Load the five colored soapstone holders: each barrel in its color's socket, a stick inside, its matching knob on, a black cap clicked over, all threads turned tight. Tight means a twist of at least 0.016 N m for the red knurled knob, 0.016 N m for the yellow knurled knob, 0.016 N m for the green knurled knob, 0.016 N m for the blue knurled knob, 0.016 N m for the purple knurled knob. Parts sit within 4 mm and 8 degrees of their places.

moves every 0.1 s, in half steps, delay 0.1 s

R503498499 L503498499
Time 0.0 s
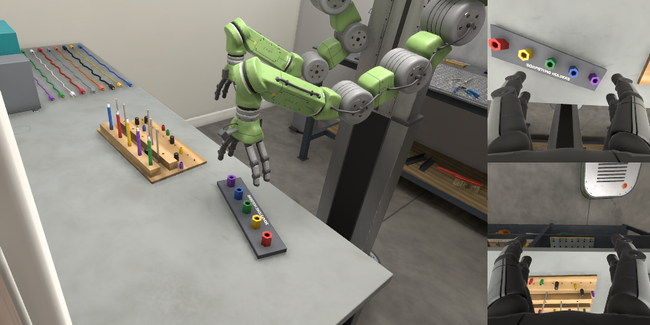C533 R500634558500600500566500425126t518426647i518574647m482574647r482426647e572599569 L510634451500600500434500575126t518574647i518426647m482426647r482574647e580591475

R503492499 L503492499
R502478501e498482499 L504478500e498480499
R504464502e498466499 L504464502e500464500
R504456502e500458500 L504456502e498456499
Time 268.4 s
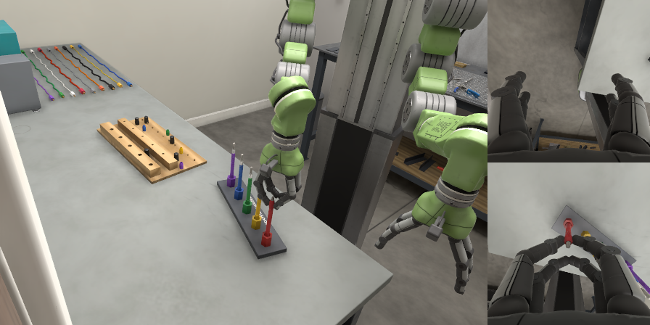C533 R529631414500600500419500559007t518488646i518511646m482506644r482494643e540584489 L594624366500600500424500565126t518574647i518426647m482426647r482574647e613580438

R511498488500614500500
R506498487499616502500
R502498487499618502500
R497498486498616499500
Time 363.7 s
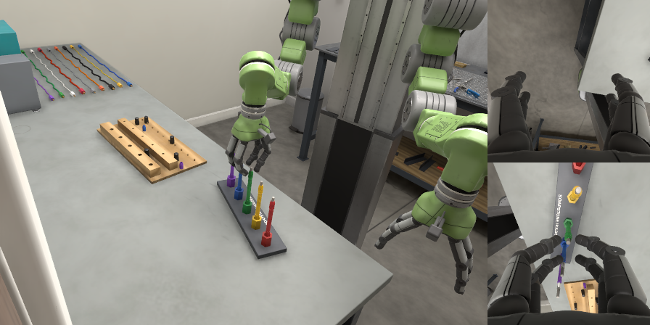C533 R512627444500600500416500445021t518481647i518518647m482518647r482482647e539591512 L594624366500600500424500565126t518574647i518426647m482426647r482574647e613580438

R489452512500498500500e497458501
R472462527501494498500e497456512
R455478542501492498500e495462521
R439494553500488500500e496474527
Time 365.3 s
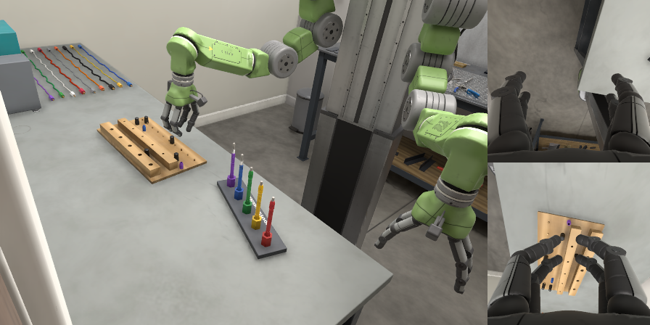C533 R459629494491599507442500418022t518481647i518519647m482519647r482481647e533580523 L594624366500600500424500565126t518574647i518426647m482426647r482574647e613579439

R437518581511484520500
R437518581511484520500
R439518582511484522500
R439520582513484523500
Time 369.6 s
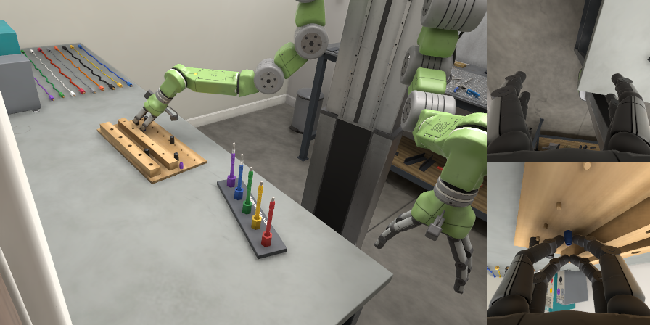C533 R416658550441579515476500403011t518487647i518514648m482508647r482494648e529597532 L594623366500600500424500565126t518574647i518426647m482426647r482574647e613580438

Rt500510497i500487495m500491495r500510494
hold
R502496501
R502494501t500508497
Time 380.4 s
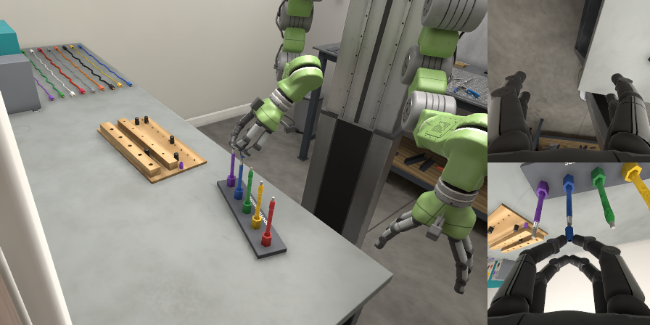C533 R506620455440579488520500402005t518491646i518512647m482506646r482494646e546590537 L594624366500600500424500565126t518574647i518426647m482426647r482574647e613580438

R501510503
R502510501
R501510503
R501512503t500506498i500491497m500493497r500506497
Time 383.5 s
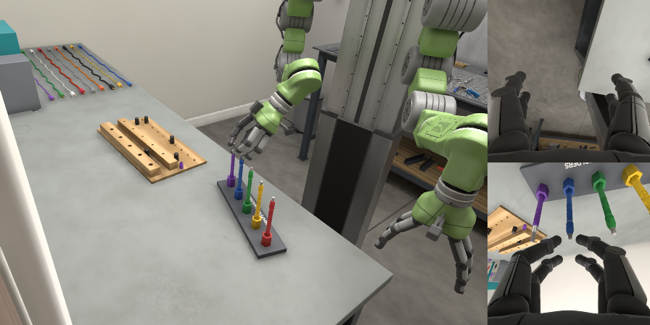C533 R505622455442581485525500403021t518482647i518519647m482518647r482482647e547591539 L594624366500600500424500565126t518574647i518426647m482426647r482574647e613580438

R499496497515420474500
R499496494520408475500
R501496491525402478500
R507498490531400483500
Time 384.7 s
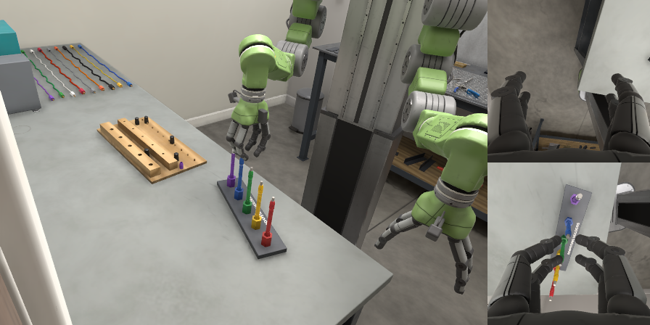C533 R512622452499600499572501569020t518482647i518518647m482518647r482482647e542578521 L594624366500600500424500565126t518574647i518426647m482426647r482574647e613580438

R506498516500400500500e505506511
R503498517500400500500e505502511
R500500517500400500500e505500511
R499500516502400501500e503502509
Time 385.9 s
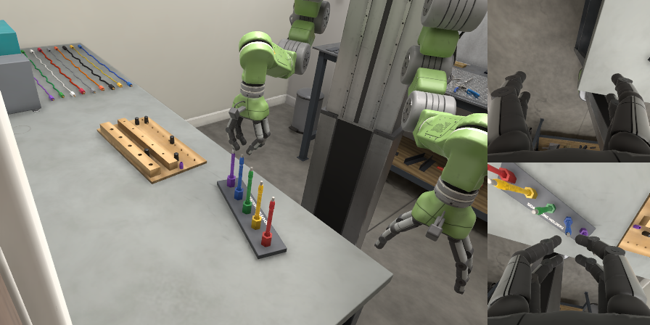C533 R511622459499600499414500551020t518482647i518518647m482518647r482482647e544578527 L594624366500600500424500565126t518574647i518426647m482426647r482574647e613580438

R501510503
R501522503
R501530503500500500500
R500532500t500503500i500497500m500497500r500503500
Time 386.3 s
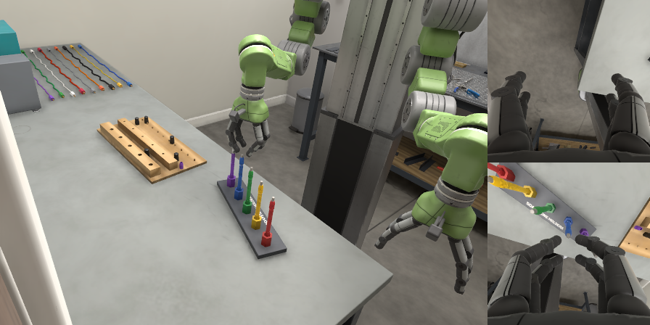C533 R511624459500600500414500550020t518482647i518518647m482518647r482482647e544579527 L594624366500600500424500565126t518574647i518426647m482426647r482574647e613580438

R500528500t500505500i500494500m500495500r500505500
R501520503t500505500m500495500
R501510503t500505500i500495500m500495500r500505500
Rt501504499i500495498m500495498r500505499
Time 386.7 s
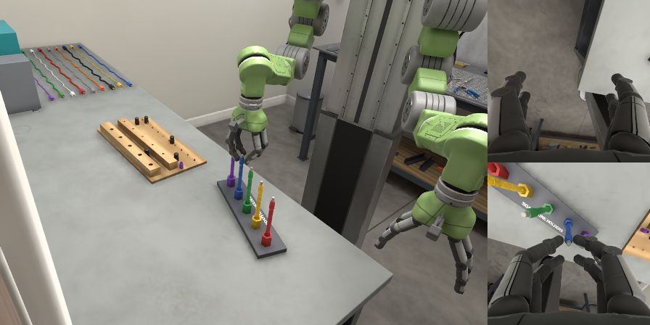C533 R511630459500600500413500550012t518486647i518514647m482515647r482485647e545583527 L594624366500600500424500565126t518574647i518426647m482426647r482574647e613580438

R501500503t501508496i500488494m500488495r500511495
Rt500512494i500481491m500483492r500516492
Rt500510495i500484493m500488495r500511495
Rt500511495i500483493m500490496r500510496
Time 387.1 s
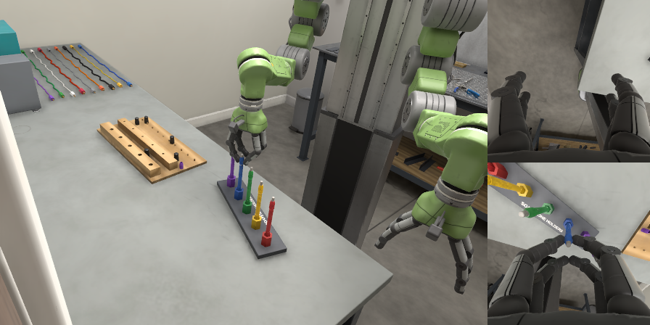C533 R511631459500600500413500550008t519488646i518512646m482506644r482493644e545583527 L594624366500600500424500565126t518574647i518426647m482426647r482574647e613580438

R502498501500504500500t500512495i500482492m500490495r500511495
R503498499500520500500
R506500499500540500500r500510495
R508500496500570500500i500483493r500510496
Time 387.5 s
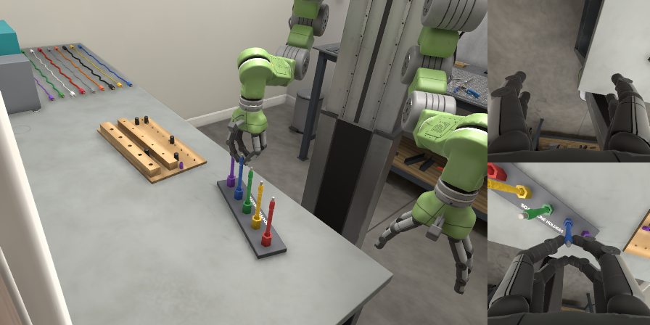C533 R511631459500600500417500555007t518488646i518511646m482505644r482494644e545583527 L594624366500600500424500565126t518574647i518426647m482426647r482574647e613580438

R508498491500594500500t500511495m500491496r500509496
R509498487500608500500
R506500485500614500500t500511496i501484493m500492496
R503500485497616501500
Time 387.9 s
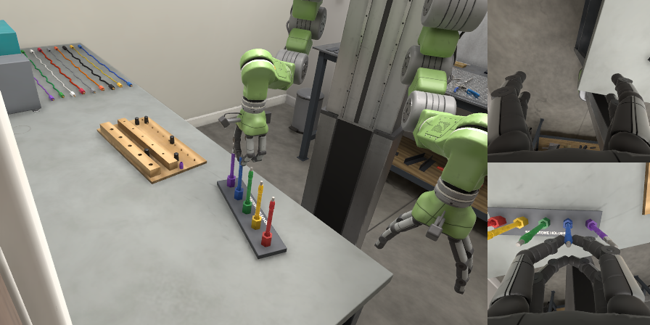C533 R513631457500600500468500595007t518488646i518511646m482505644r482494644e544587525 L594624366500600500424500565126t518574647i518426647m482426647r482574647e613580438

R499498484497618501500t500510496i501485494r500508497
R495498487500618500500i501486494m500493497r500507497
R491500489500616500500t500509496i501487494m500494497r500506497e492506480
R488500489498616499500t500508497i501488495m500495498r500505498e493498485
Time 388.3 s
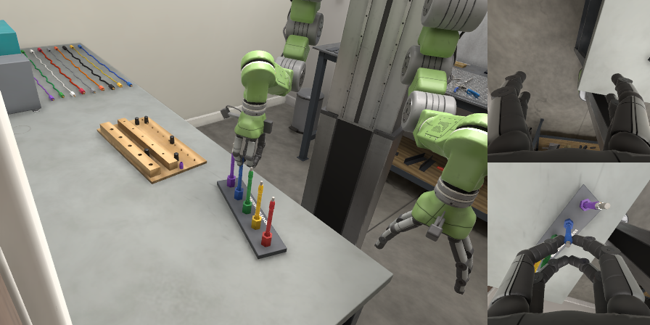C533 R513631453499600500553500585007t518488646i518512646m482505644r482494644e542591521 L594624366500600500424500565126t518574647i518426647m482426647r482574647e613580438

R485498494498616499500i501489495m500496498e492498487
R484498499500616500500i501489496r500504498e492500490
R483500500500618500500t500508497i501489496e494500491
R482500505500618500500t500507497i501490496m500496499e495500494
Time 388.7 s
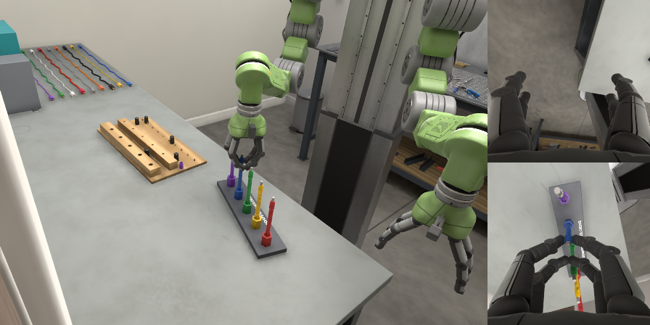C533 R509631451500600500599500513008t518488647i518512646m482506644r482493644e540591518 L594624366500600500424500565126t518574647i518426647m482426647r482574647e613580438

R484498509499616502500i501490496m500497499r500503499e496500499
R485498511499616502500i501490496e496500502
R487500515498618499500i501490496e500500507
R492500519498618499500i501490496e500500507
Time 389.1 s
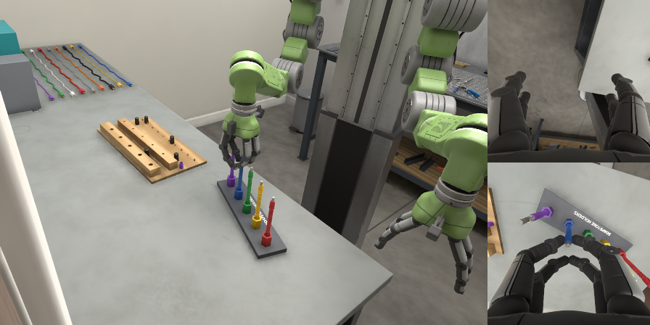C533 R506631452499600500573501432008t518488647i518512647m482506644r482493644e540591518 L594624366500600500424500565126t518574647i518426647m482426647r482574647e613580438

R496498519500616500500i501491496e503502509
R499498519500616500500i501491497m500497499r500503499e503502509
R501500520499616502500i501491497e505500513
R506500519499610502500i501490497e507500515
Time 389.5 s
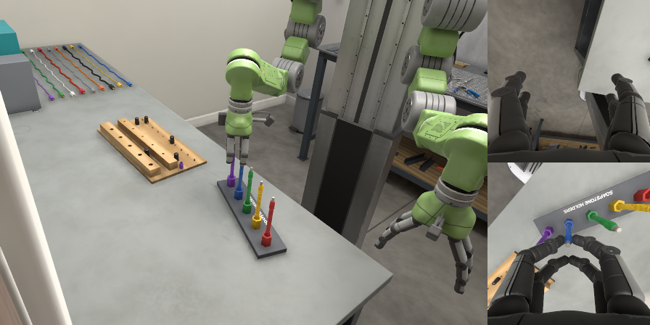C533 R504631455500600500493500400008t518488647i518512647m482506644r482493644e540591520 L594624366500600500424500565126t518574647i518426647m482426647r482574647e613580438

R509498516500600500500t500505498i501493497m500498499r500502499e505502511
R507500512500574500500t500501500i500497499m500499500r500501500e503502507
R504500508500550500500t500499500i500501500m500501500r500499500
R504498505498526499500t500499500i500501500
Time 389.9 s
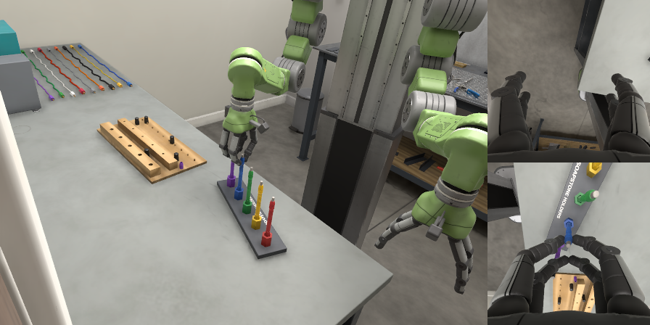C533 R505631459499600500429500430009t518488647i518513647m482506645r482493644e542591523 L594624366500600500424500565126t518574647i518426647m482426647r482574647e613580438

Rt500498500i500502500m500502500r500498500
R502500501500500500500t500498500i500502500m500503500r500497500
Rt500496500i500504500m500505500r500496500
Rm500506501r500496501
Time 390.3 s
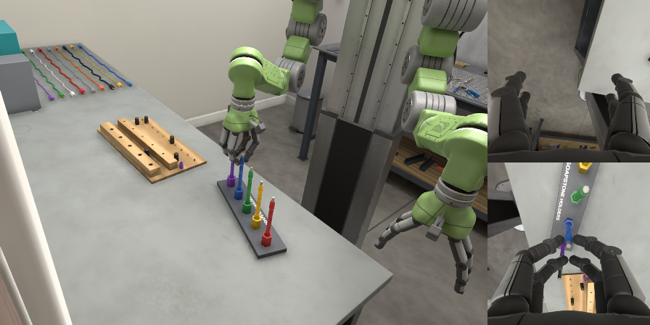C533 R506631459500600500421500439013t518486647i518515647m482508645r482491645e542592523 L594624366500600500424500565126t518574647i518426647m482426647r482574647e613580438

Rm500506501r500495501
R499498502500496500500m500505502r500495502
R497498501500480500500m500504501r500496501
R496500499500458500500m500503501r500497501
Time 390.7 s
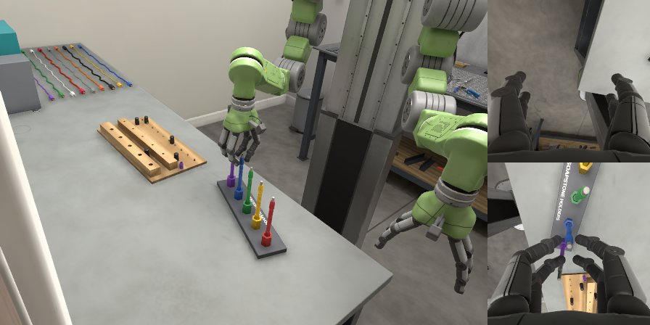C533 R506631459500600500422500438019t518482647i518518647m482514646r482486646e542592523 L594624366500600500424500565126t518574647i518426647m482426647r482574647e613580438

R495500494500430500500
R492498490500408500500
R495498487500392500500r500499500
R499500484500386500500
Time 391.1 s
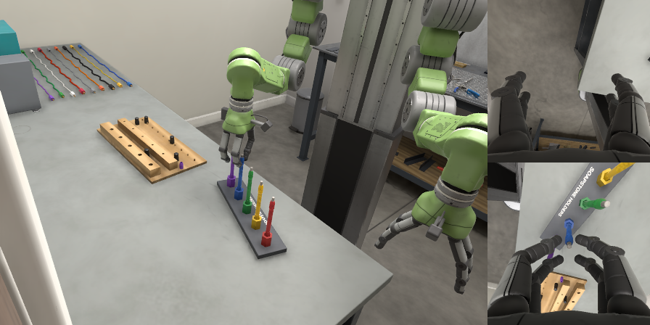C533 R505631457500600500461500408020t518482647i518518647m482517647r482483646e541590521 L594624366500600500424500565126t518574647i518426647m482426647r482574647e613580438

R501500484500384500500
R505498486500384500500
R511498488500384500500
R514500490500382500500
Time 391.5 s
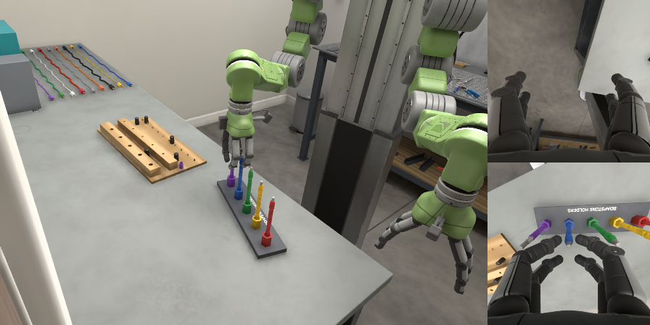C533 R504631453500600500535500406020t518482647i518518647m482517647r482482646e540586519 L594624366500600500424500565126t518574647i518426647m482426647r482574647e613580438

R516498491500384500500
R518498495500384500500
R517498500500384500500
R517500504500384500500
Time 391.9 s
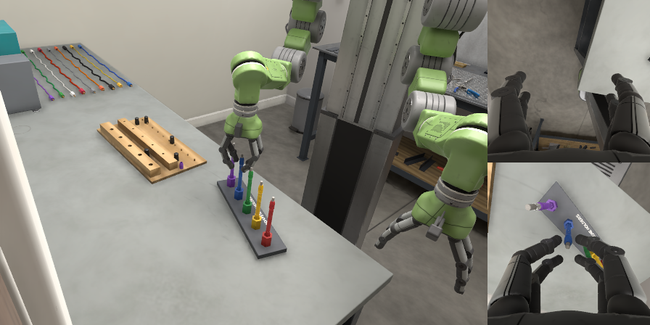C533 R508631451500600500598500479020t518482647i518518647m482517647r482482646e541582519 L594624366500600500424500565126t518574647i518426647m482426647r482574647e613580438

R517500507500384500500
R517500511500382500500e508494513
R514498515500384500500e507504515
R510498517500382500500e505504513
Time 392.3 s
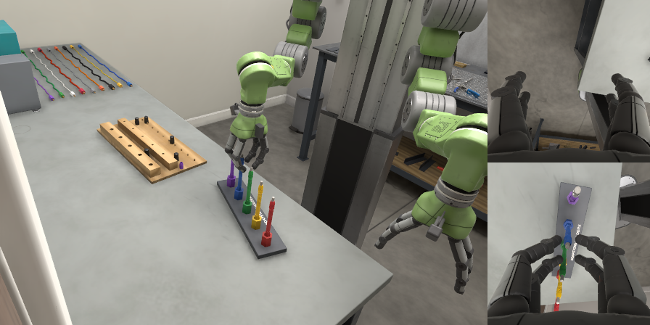C533 R511631451499600500585500553020t518482647i518518647m482517647r482482646e542579522 L594624366500600500424500565126t518574647i518426647m482426647r482574647e613580438

R508498517500382500500e505502513
R504500519501384498500e505502513
R499500519500384500500e504502512
R496500519500384500500e504500512
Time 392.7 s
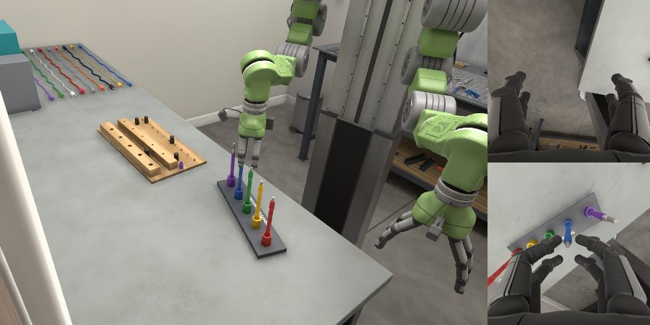C533 R513631455499600500512500599020t518482647i518518647m482517647r482482646e544580525 L594624366500600500424500565126t518574647i518426647m482426647r482574647e613580438

R493498517500390500500e503500509
R491498516502402501500t500503500i500496499m500497500r500502500e501500506
R492500512502424501500t500506500i500494500m500495500r500505500e501498503
R494500505500450500500
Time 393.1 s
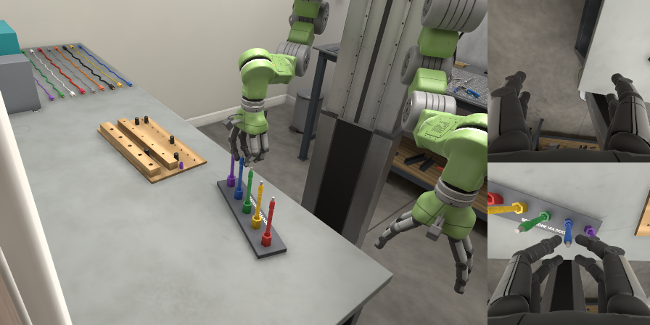C533 R512631459499600500428500569019t518483647i518518647m482517647r482483646e545580528 L594624366500600500424500565126t518574647i518426647m482426647r482574647e613580438

R498500503500474500500t500504500i500496500m500496500r500505500
Rt500504498i500494497m500495498r500504498e499504497
Rt500508496i500487494m500489495r500510495
Rt500511495i500484493m500486494r500513494
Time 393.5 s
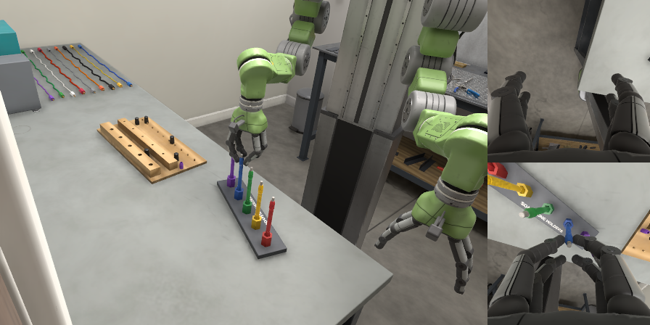C533 R511631459499600500413499550010t518488647i518513647m482512646r482488646e545580528 L594624366500600500424500565126t518574647i518426647m482426647r482574647e613580438

R501498503500504500500
R502498501498520499500t500512494i500483492m500490495r500510495
R506498499498542499500t500511495i500484493r500509496
R509498494500570500500m500492496
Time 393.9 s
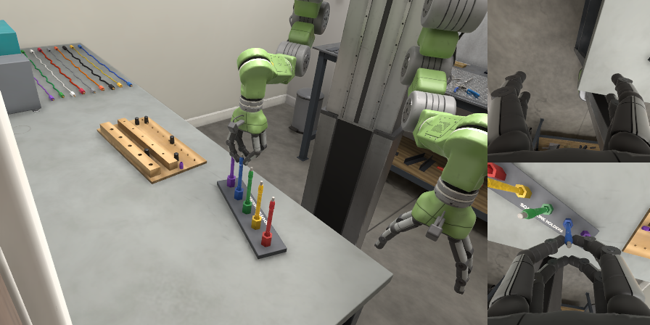C533 R511631459500600500417500555007t518489646i518512646m482505644r482493643e545581528 L594624366500600500424500565126t518574647i518426647m482426647r482574647e613580438

R510498490500594500500
R509498487500608500500
R506500485500614500500
R503500485500616500500
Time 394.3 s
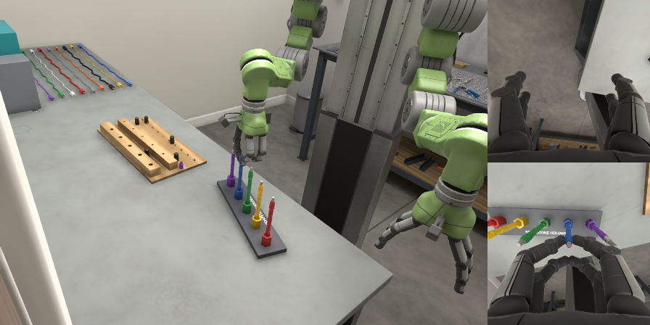C533 R513631457500600500468500595007t518489646i518512646m482505643r482494643e544584525 L594624366500600500424500565126t518574647i518426647m482426647r482574647e613580438

R497498486499616502500
R495498487499616502500
R492498487498618499500
R488498489498618499500
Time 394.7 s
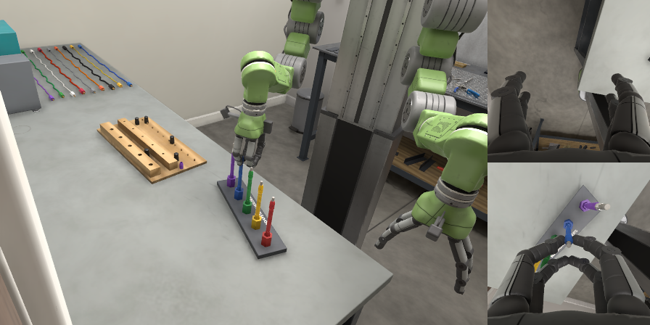C533 R513631453499600500553500585007t518489646i518512646m482505643r482494643e542589521 L594624366500600500424500565126t518574647i518426647m482426647r482574647e613580438

R485500494500616500500e491504484
R482500498500616500500e492498490
R483498500499618502500e493498493
R484498506499618502500e495500497
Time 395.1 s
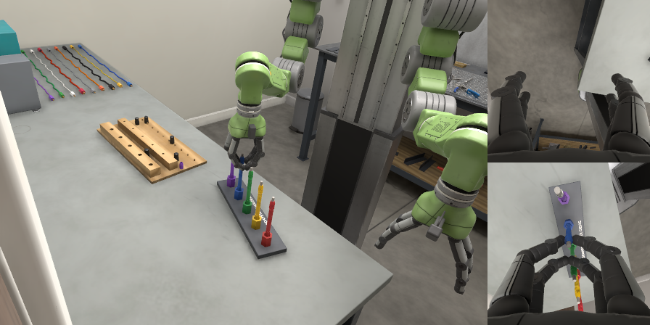C533 R510631451500600500597500524007t518489646i518512646m482505643r482494643e540590518 L594624366500600500424500565126t518574647i518426647m482426647r482574647e613580438

R484498509500616500500e498500499
R485498511498616499500e499500502
R487498515500618500500e499500504
R490500518500616500500e502500508
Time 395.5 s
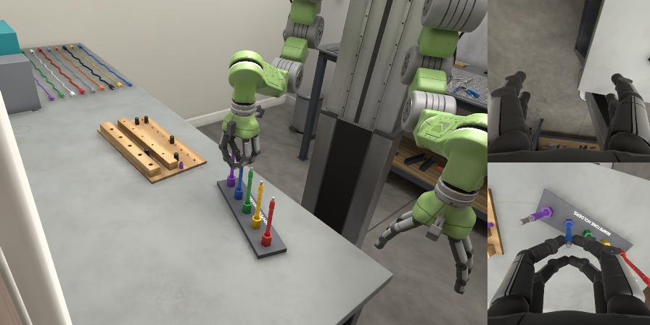C533 R506631452500600500573500431007t518489646i518512646m482505643r482494643e540591518 L594624366500600500424500565126t518574647i518426647m482426647r482574647e613580438

R495500518500616500500e503502509
R499498519500616500500e505502513
R503498521500616500500e507500515
R506498519499610502500e509500516
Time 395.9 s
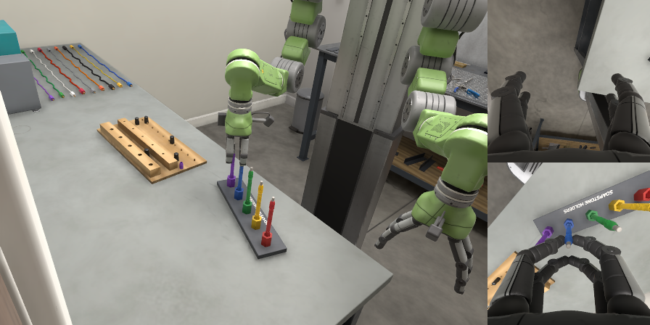C533 R504631455500600500504500400007t518489646i518512646m482505643r482494643e540591520 L594624366500600500424500565126t518574647i518426647m482426647r482574647e613580438

R509500516500600500500t500508497i500488495m500494497r500506497e508502513
R508500510500574500500t500503499i500496499m500498499r500502499e504502508
R504500508500550500500t500499500i500501500m500501500r500499500
R504500505500526500500t500499500m500501500r500499500
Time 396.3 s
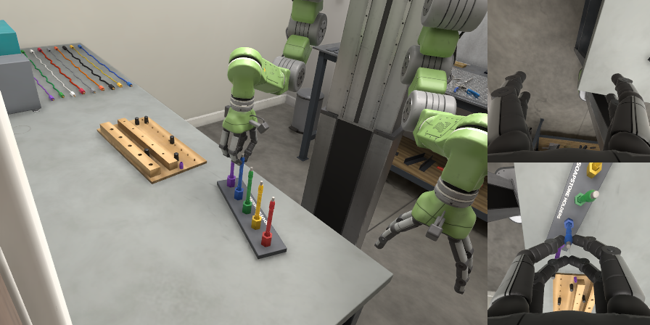C533 R506631458500600500429500430008t518488646i518512646m482506644r482493643e542591523 L594624366500600500424500565126t518574647i518426647m482426647r482574647e613580438

Rt500498500i500502500m500502500r500498500
Rt500498500i500502500m500502500r500498500
R501498503t500497500i500503500m500503500r500497500
Rm500505501r500496501
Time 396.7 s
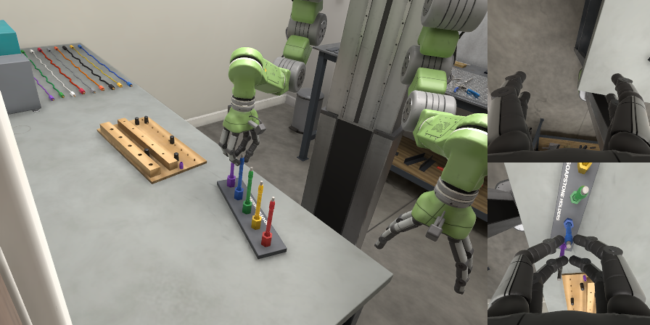C533 R506631459500600500421500439013t518486646i518515647m482508644r482491644e542592523 L594624366500600500424500565126t518574647i518426647m482426647r482574647e613580438

R501498503500496500500t500498500m500507502r500495502
R497500501500480500500i500501500m500507502r500495502
R495500497500460500500t500499500r500495502
R493498493500430500500m500503501
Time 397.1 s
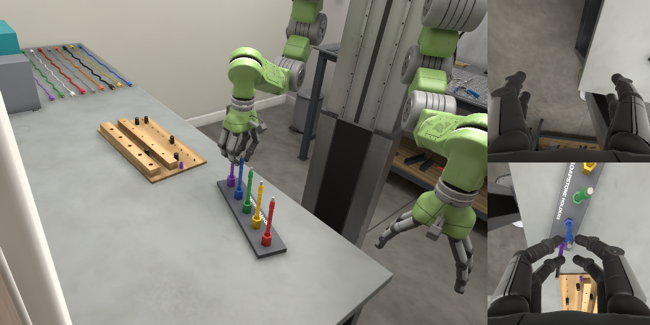C533 R506631459500600500428500431018t518483647i518517647m482515646r482486645e542591523 L594624366500600500424500565126t518574647i518426647m482426647r482574647e613580438

R494500491500406500500t500499500m500502501
R495500487500392500500
R499498484500386500500r500499500
R503498485500384500500m500501500
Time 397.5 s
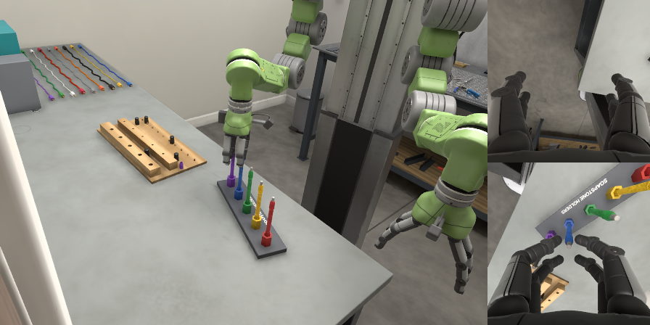C533 R504631456500600500481500402019t518482647i518517647m482517646r482483646e541588521 L594624366500600500424500565126t518574647i518426647m482426647r482574647e613580438

R506498485500384500500
R509498487500384500500
R512498489500382500500
R515500493500382500500
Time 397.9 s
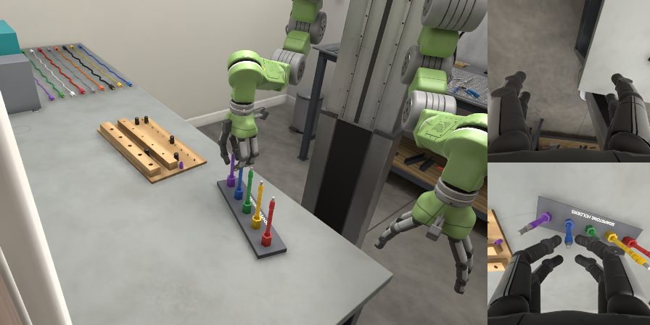C533 R505631452500600500564500423019t518482647i518517647m482518646r482483646e540584519 L594624366500600500424500565126t518574647i518426647m482426647r482574647e613580438

R518500495500382500500
R517498500500384500500
R519498504500384500500
R519500508500384500500
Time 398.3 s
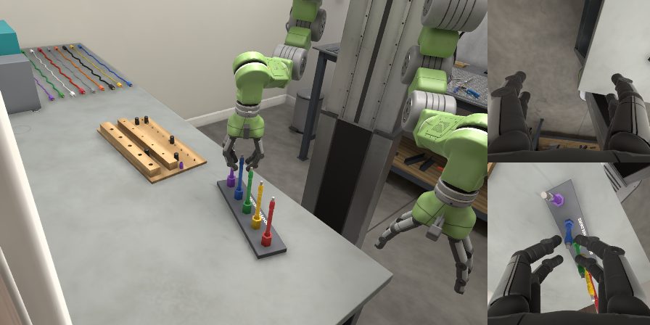C533 R509630451499600500599501512019t518482647i518517647m482518646r482483646e541581520 L594624366500600500424500565126t518574647i518426647m482426647r482574647e613580438

R517500511501384498500e507496512
R513498513501384498500e507502512
R510500517500384500500e507506515
R506500519500382500500e506504516
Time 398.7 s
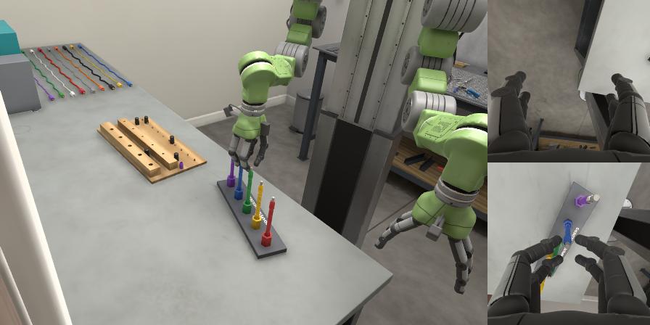C533 R512630453500600500554500584019t518482647i518517647m482518646r482483646e543579522 L594624366500600500424500565126t518574647i518426647m482426647r482574647e613580438

R505500521500382500500e506500516
R501498520500384500500e505500513
R496498519500384500500e503504509
R492500519500390500500e503500507
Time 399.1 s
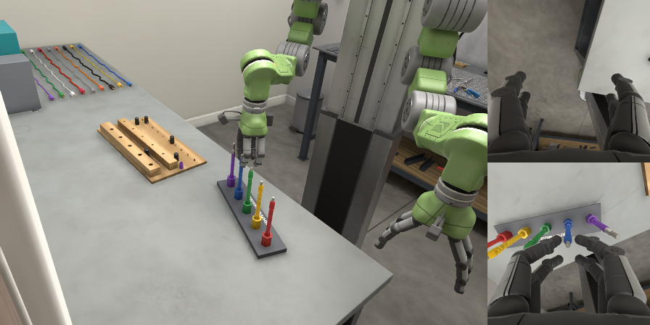C533 R513631457500600500469500595019t518482647i518517647m482518646r482483646e544580526 L594624366500600500424500565126t518574647i518426647m482426647r482574647e613580438

R490500515500402500500t500503500i500497500m500497500r500502500e502502504
R492500509500424500500t500505500i500495500m500495500r500504500e500500500
R495500507500450500500i500495500e498498499
R497498505500476500500t500504500i500496500m500495500r500504500e498496499
